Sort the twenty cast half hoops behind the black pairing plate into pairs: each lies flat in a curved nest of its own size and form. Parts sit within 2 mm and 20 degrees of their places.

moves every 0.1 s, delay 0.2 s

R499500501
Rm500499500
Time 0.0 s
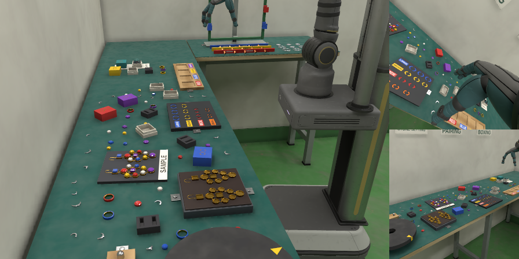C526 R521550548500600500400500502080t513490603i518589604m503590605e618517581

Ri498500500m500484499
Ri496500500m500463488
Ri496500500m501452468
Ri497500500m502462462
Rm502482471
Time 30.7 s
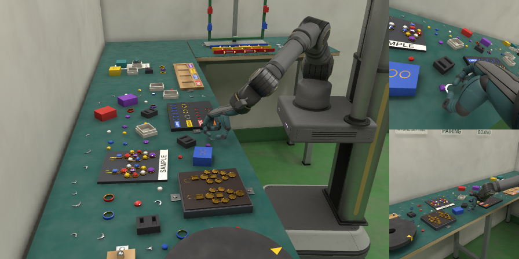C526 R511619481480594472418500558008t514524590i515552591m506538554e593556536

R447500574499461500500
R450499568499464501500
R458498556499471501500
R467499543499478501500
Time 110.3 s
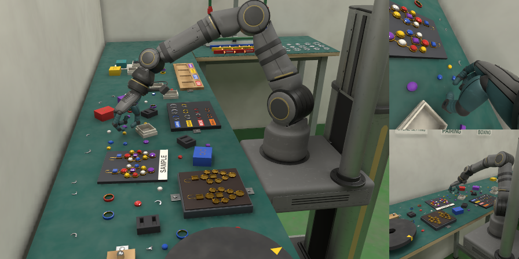C526 R448617485501600500423501436009t514524590i515555592m506537562e541540508

R461500418500482501500
R463501418499483501500
R467505422499484501500
R471509429499485501500
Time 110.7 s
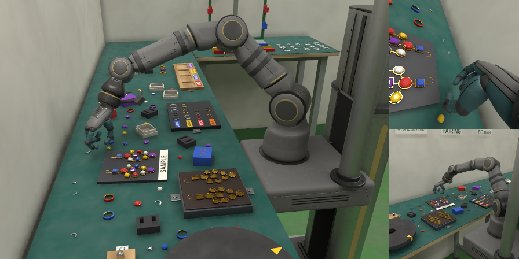C526 R435617459501600500437501422009t514524590i515555592m506537562e524549502

R479513444500488501500
R485513459500491501500
R492509477
hold
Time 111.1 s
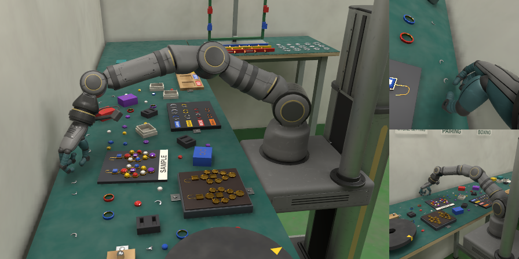C526 R426620436500600500451500413009t514524590i515555592m506537562e510564488

R498501498
hold
hold
hold
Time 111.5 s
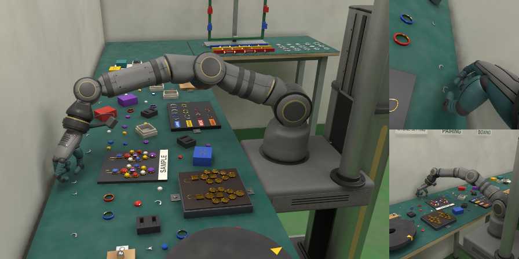C526 R424622432500600500453500412009t514524590i515555592m506537562e508570483

R501500500
R501502499
R502504498
R503506498500500499500
R503507498
R502506499
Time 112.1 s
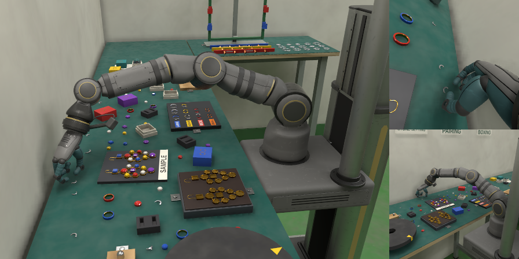C526 R424623432500600500453500412009t514524590i515555592m506537562e508570483

R501506499
R500506500
R500506500
R500505501
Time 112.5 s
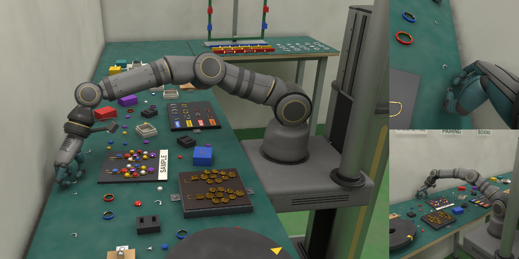C526 R425625431500600500453500412009t514524590i515555592m506537562e507570483

R500499501
hold
hold
hold
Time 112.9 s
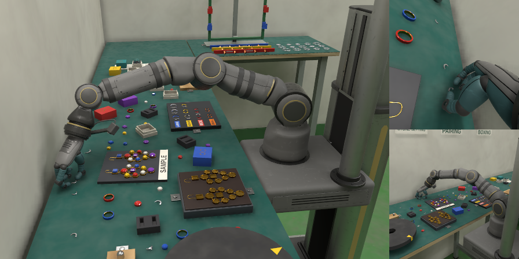C526 R425626431500600500453500412009t514524590i515555591m506537562e507571483

Ri499501500
R500500500
Rt500503500i500497500
Rt500505500i500495500
hold
Ri501495500
Ri501495500
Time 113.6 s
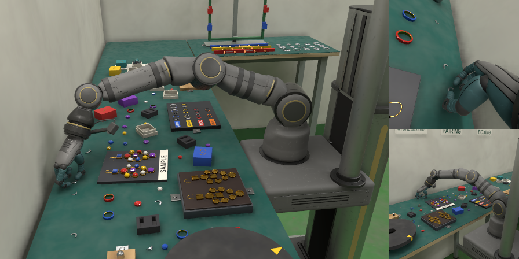C526 R425625431500600500453500412007t514526590i515553592m506537562e507571483

Rt500501500i501495500
Rt500498499i500499499
Rt500502498i500498498m500500498
Rt501502498m500500497
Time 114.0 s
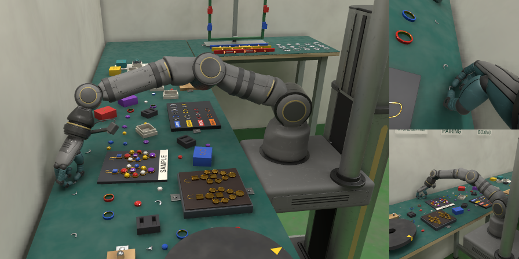C526 R425625431500600500453500412002t514527591i516549592m506537562e507571483

Rt501504498i501497499
Rm500500497
Rm500500497
Ri500496499
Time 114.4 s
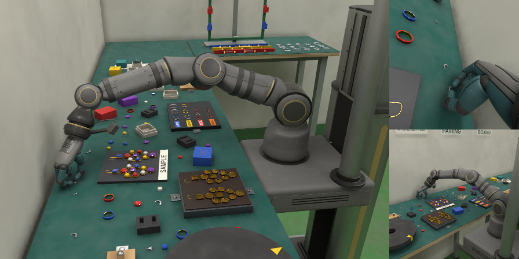C526 R425626431500600500453500412003t515527590i515548591m506537560e507571483

Rm500500497
hold
hold
R500500501
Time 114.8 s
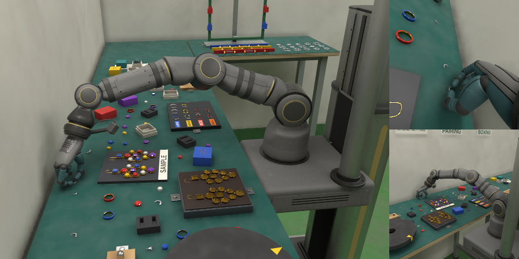C526 R425625431500600500453500412003t515527590i516548592m506537557e507571483

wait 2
R500496501
R501492502500501500500
R503484504500504500500
R507478508500510500500
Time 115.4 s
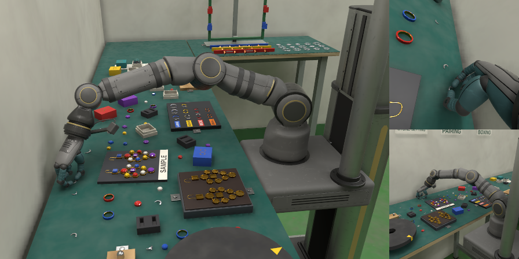C526 R425625431501600500453500412003t515527590i515548592m506537555e507571483

R514474514500518500500
R520474521500526500500
R525478527500534500500
R529484532500539500500
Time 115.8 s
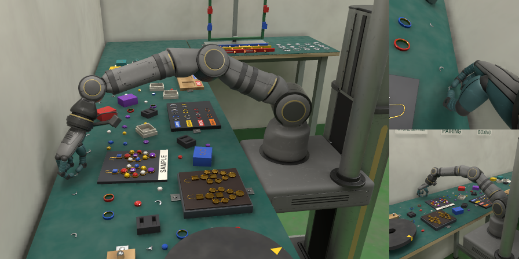C526 R427619433500600500446500416003t515527590i515548592m506537555e511563485

R531491534500542500500
R532495535500543500500
R532498535500544500500
R532499535500544500500
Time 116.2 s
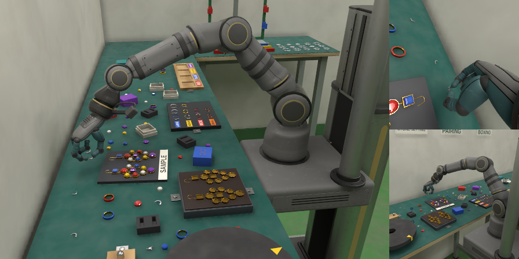C526 R436613442500600500417500444003t515527590i515548592m506537555e526545486

R531499534500544500500
R531499534500544500500
R531499534500544500500
R531500534500544500500
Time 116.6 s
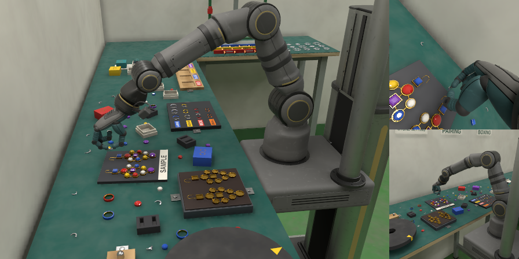C526 R446613453500600500400500490003t515527590i515548592m506537555e541536480

R531500534501544499500
R531500534501544499500
R531500535502544499500
R531500535502544499500
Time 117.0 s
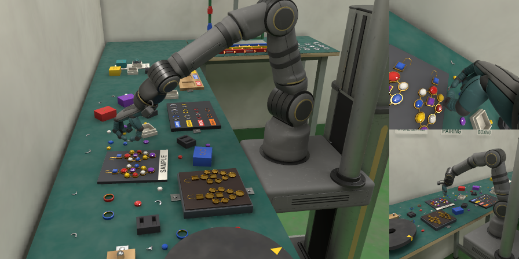C526 R456613464500600498408500539003t515527590i515548592m506537555e550533478

R531500535502544499500
R531500534501544499500t501504499i501496497m500501499
R531500534501544499500
R531500534501544499500
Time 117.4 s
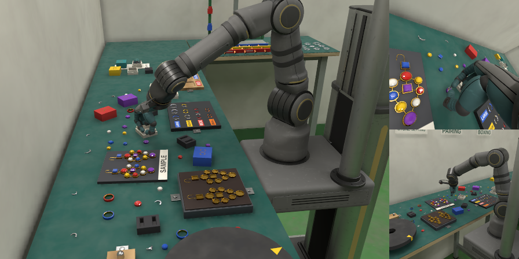C526 R466613475499600499437501578003t515527590i515548592m506537555e553532479

R531500534501544499500
R531500534501544499500
R531500534501544499500
R531500533500543499500
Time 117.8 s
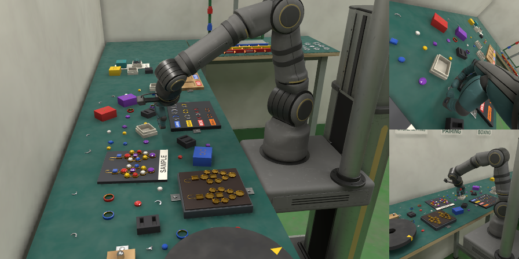C526 R476613487499600499481501598003t515526591i516547591m506538554e553532480

R531500534500543499500
R531500533500543499500
R531500534500544499500
R531499533500544499500
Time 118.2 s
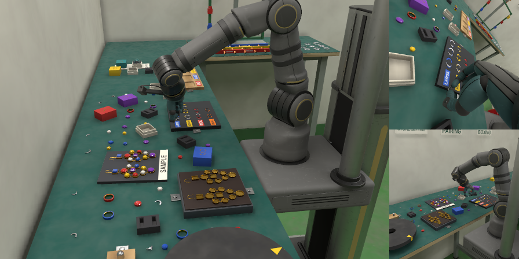C526 R487613498499600500530501595004t515526591i516547591m506538554e552532481

R531499534500544499500
R531500534500543499500
R531504534500543499500
R531509533500543499500
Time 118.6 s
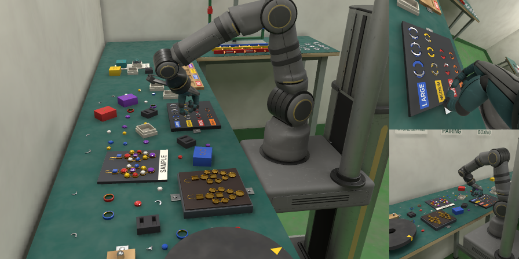C526 R497613508499600500572501569004t515526591i516547591m506538554e551532483

R529515531500540500500
R526519528500536500500
R520519523500528500500
R515516517500521499500
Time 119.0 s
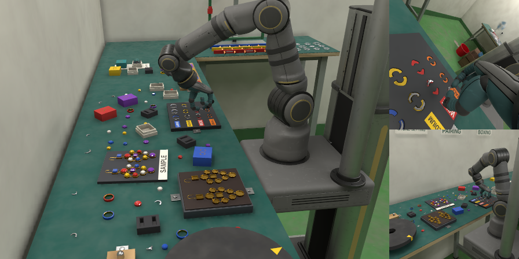C526 R507615519500600500596500528004t515526591i516547591m506538554e548533485

R508510510
R504505505500506500500
hold
R500500500
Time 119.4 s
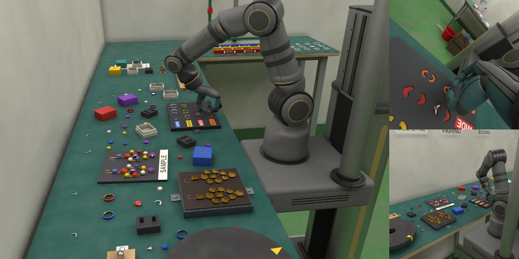C526 R513621526500600500600500501004t515526591i516547591m506538554e544535487

hold
hold
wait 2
R499501500501497500500
R499503500501496500500
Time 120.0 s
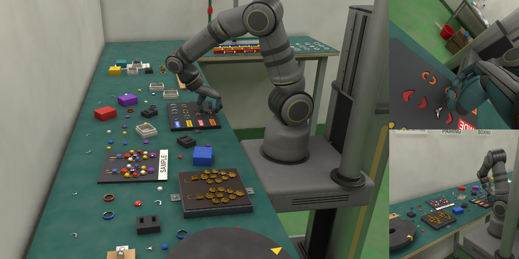C526 R513621526500600500600500499004t515526591i516547591m506538554e543535487

R499503500501496500500
R500503500
hold
R500501500
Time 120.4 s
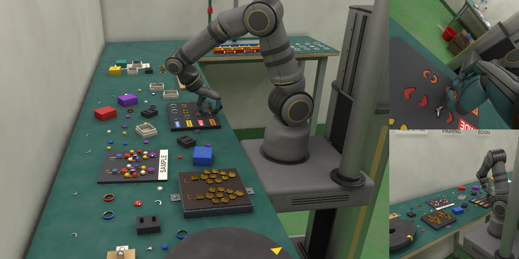C526 R513622526500600501600500502004t515526591i516547591m506538554e544535487

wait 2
Rt500502499i500499499
Rt500499500i500499500
Ri500501500
Rt500498500i500502500
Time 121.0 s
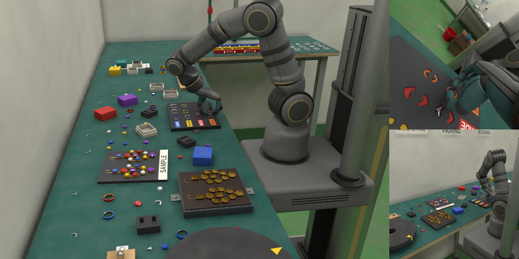C526 R513622526500600501600500503004t515526591i516548591m506538554e543535487

Rt500497500i500505500m500500501
Rt500496500i499507500m500499504
Rt500498500i499506500m500500505
Rt499499500m500500505
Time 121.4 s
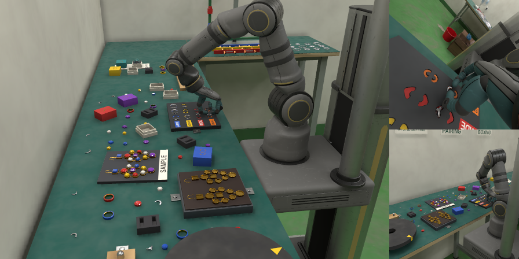C526 R513622526500600501600500503006t515525591i515549591m506538554e543535487

Rm499500504
Rm499499503
hold
hold
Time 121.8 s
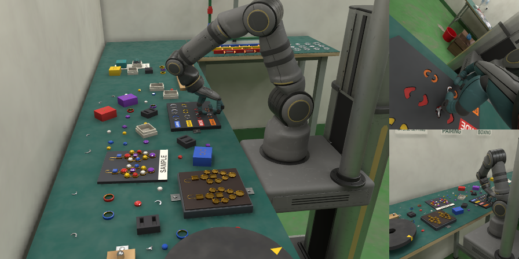C526 R513622526500600501600500503011t514523591i515555591m506537560e543535487

R497495495500495500500m500500501
R493490488500490500500
R487482476500481499500
R482477466500473499500
R477477455499465500500
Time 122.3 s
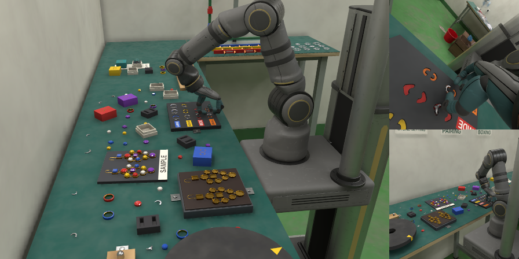C526 R512621525500600501600500507010t514523591i515555591m505536562e545534486

R474481448499460500500
R473488443499458500500
R472494440500456500500
R472498438500456500500
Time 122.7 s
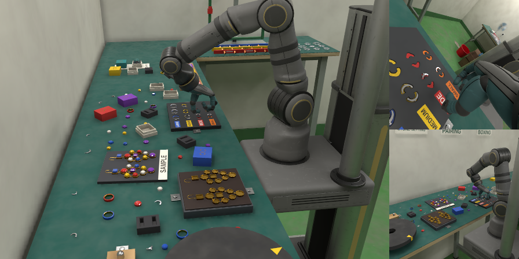C526 R506614512500600500591500541011t514523591i515556591m505536562e551532485

R472500436500456500500
R473500434500456500500
R474500433499456500500
R476500431499456500500
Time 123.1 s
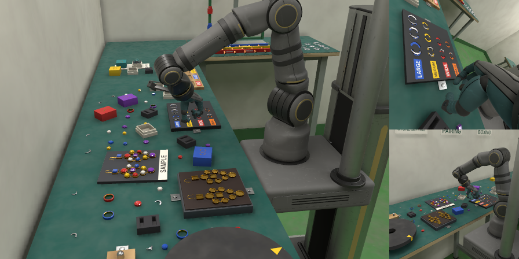C526 R497613492500600501561500579011t514523591i515556591m505536562e552532480

R477500430499456500500
R479500428500456500500
R480500427500456500500
R482500426500456500500
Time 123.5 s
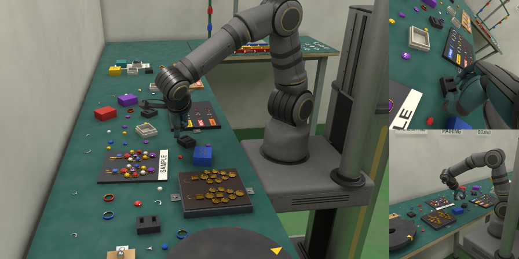C526 R489613469500600500515500599011t514523591i515556591m505536562e551533475

R484500425499456500500
R486500425499456500500
R489500425499456500500
R492502429500459500500
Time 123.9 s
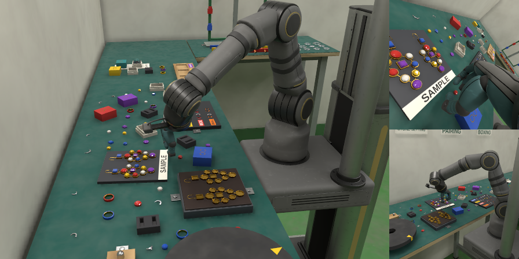C526 R483613445500600501466499594011t514523591i515556591m505536562e549536468

R494504436500463500500
R496505450500471500500
R497506464499479500500
R498504480499487500500
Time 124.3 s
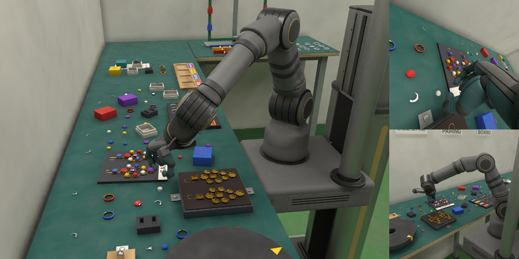C526 R480614421500600501427499568011t514523591i515556591m505536562e547539461

hold
hold
hold
hold
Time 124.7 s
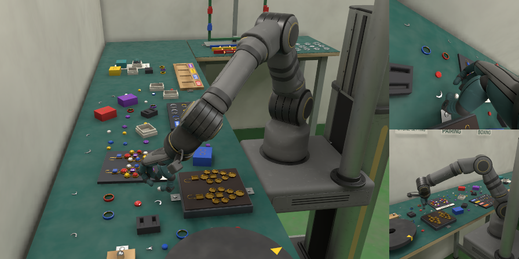C526 R479615411500600501415500553011t514523591i515556591m505536562e546540459

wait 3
R499499502
hold
hold
R500501501
R500503501
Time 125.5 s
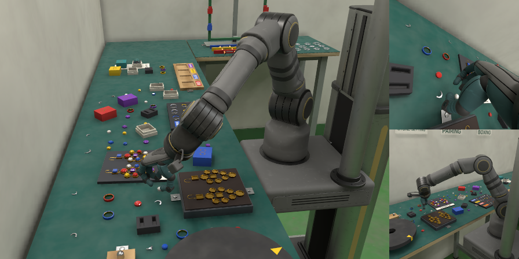C526 R479615412500600501415500552011t514523591i515556591m505536562e546540459

R500505500500501500500
R499506500
R499506500
R499506501
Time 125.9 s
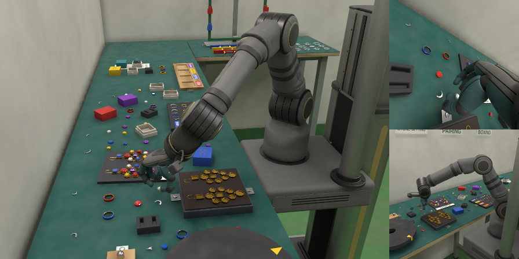C526 R479616412500600501415500553011t514523591i515556591m505536562e546540459

R499507501499500500500
R499507501
R499507501499501500500
R500507501
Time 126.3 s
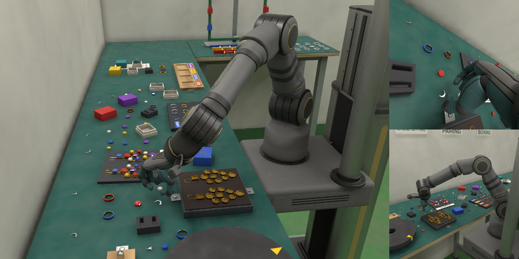C526 R479618412500600501415500553011t514523591i515556591m505536562e546541458

R500507501
R500506501
R500506501
R500506501
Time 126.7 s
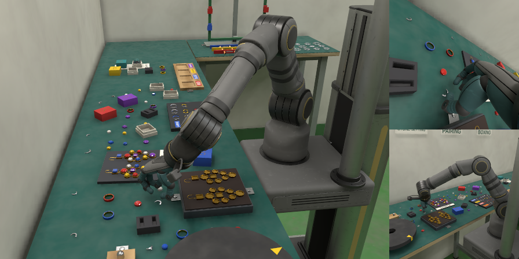C526 R479621412500600500416500554011t514523591i515556591m505536562e545541457

R500507501
R499507501
R499506501
R499506501
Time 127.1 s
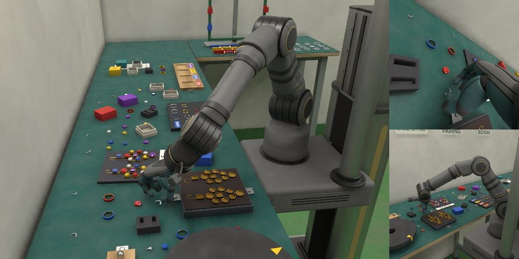C526 R479623412500600500416500554011t514523591i515556591m505536562e545542457

R500506501
R500506501
R500505500
hold
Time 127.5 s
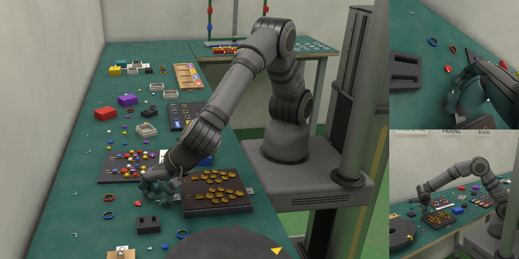C526 R479625412500600500416500554011t514523591i515556591m505536562e544542456

R500499501i500501501
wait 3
R499500501
hold
Rt501505500i500495501
Ri500495500
hold
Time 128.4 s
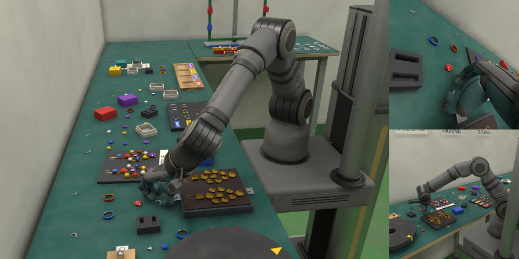C526 R479625412500600500416500554011t514523591i515556591m505536562e544542456

Ri501495500
Rt500501500i501495500
Rt500498500i500499500
Rt500501498i500498498m500500498
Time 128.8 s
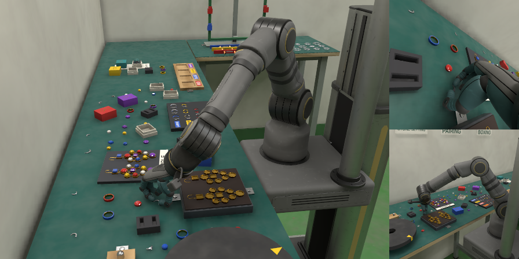C526 R479625412500600500416500554004t515527591i515552592m505536562e544543456

Rt500502498i500498498m500500497
Rt500504498i500496498
Rm500500497
Rm500500497
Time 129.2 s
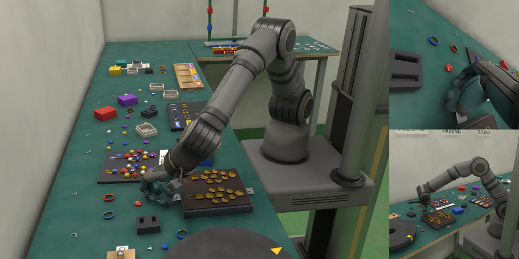C526 R479626412500600500416500554005t515526590i515550591m505536561e544543456

hold
Ri501496499m500500497
hold
R500499501
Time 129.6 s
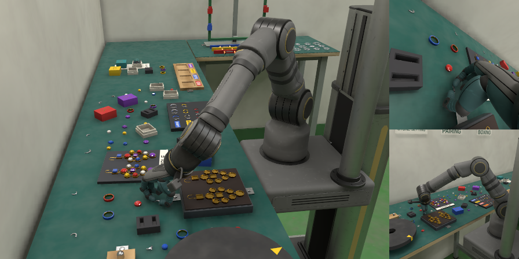C526 R479626412500600500416500554005t515526590i515550591m505536557e544543456

R500496501m500501498
R499492502
R492485507500499500500
R482479514500497500500
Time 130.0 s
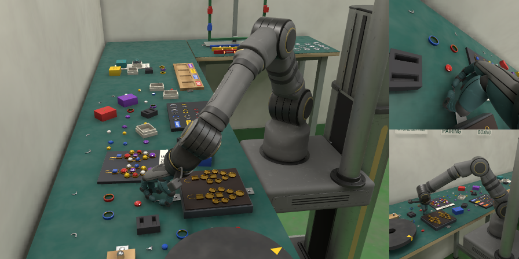C526 R479625412500600500416500554005t515526590i515550592m505537555e544542456

R468474527500495500500
R456473540500493500500
R448477554500491500500
R444483564500489500500
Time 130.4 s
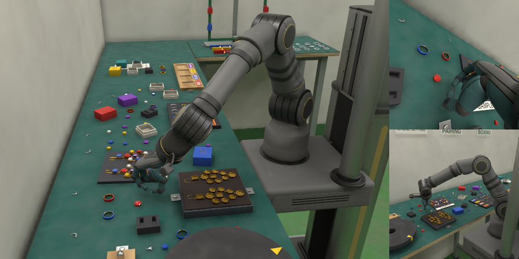C526 R473618417500600500414500551005t515526590i516550592m505537554e545541459

R446490572500488500500
R451495577500488500500
R459498580500488501500
R466499582500488501500
